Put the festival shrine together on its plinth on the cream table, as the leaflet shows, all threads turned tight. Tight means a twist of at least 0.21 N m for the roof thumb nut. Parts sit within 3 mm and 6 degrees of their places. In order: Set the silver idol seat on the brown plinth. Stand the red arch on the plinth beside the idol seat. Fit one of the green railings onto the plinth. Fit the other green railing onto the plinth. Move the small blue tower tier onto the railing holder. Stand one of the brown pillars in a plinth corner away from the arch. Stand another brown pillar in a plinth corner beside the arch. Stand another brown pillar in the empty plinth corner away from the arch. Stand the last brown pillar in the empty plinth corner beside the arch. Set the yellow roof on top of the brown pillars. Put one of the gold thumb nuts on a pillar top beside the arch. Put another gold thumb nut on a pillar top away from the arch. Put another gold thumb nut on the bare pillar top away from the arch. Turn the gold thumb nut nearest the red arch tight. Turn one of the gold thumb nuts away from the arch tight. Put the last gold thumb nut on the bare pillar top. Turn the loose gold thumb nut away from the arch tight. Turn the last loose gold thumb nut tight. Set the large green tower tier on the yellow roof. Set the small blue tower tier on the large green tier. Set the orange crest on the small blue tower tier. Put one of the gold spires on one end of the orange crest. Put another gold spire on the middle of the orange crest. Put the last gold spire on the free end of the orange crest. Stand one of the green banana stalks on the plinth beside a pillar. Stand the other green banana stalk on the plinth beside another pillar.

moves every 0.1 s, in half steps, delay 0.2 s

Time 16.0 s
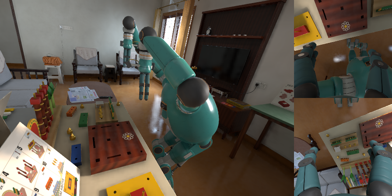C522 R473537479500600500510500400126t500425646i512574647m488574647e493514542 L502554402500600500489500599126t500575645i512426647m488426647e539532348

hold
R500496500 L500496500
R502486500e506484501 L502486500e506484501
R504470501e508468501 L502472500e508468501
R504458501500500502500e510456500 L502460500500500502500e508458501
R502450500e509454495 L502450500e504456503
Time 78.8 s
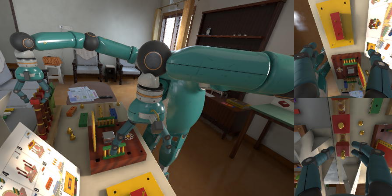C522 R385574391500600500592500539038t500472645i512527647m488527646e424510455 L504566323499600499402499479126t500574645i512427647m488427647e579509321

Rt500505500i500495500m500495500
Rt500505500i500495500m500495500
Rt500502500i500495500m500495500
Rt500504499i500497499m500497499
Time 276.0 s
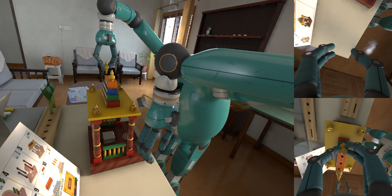C522 R458528410500600500581500558016t500483645i512515646m488517646e481471480 L514566321500600499573500568040t500529645i512472646m488472646e585509299

R528508438500496500500e514500439
R516524462
R504530487
R498522500
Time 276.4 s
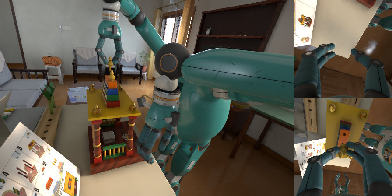C522 R465525395500600500579500561016t500483645i512515646m488517646e484471467 L514566321500600500573500568040t500529645i512472646m488472646e585509299

hold
R500502502
hold
hold
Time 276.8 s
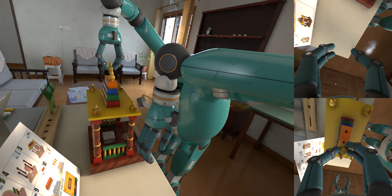C522 R466529395500600500580500561016t500483645i512515646m488517646e483472467 L514566321500600500573500568040t500529645i512472646m488472646e585509299

R500500500
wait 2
R500506500502500500500
R500512500
R500514500502500500500
R500512500
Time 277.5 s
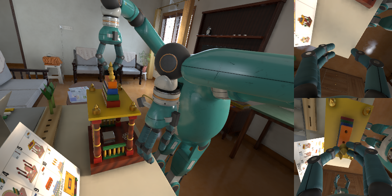C522 R466529395500600501580500561016t500483645i512515646m488517646e483472467 L514566321500600500573500568040t500529645i512472646m488472646e585509299

R500512500
R500514500
R500518500
R500520500
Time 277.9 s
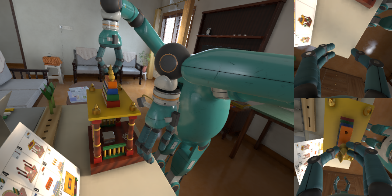C522 R465532395500600501580499561016t500483645i512515646m488517646e482473467 L514566321500600500573500568040t500529645i512472646m488472646e585509299

R500512500
R500504500
hold
hold
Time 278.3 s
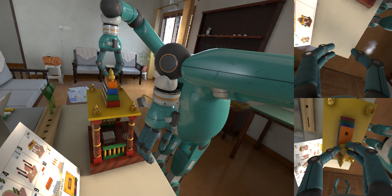C522 R466535395500600501580499561016t500483645i512515646m488517646e482473467 L514566321500600500573500568040t500529645i512472646m488472646e585509299

Rt500502500i500499500m500498500
R500500500t500499500i500499500m500500501
Rt500498500i500502500m500502500
R500494500t500497500i500503500m500503500
R500476500t500496500i500505500m500504500
R500454502t500492500i500509500m500508500
R493444515t500485500i500516500m500516500
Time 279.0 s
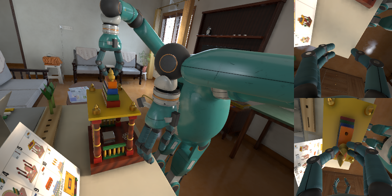C522 R465533395500600501580499561022t500480645i512518647m488519647e482473467 L514566321500600500573500568040t500529645i512472646m488472646e585509299

R487450532500502500500t500486500i500515500
R475492555500504500500
R468542570500504500500e483504566
R465570575500506500500
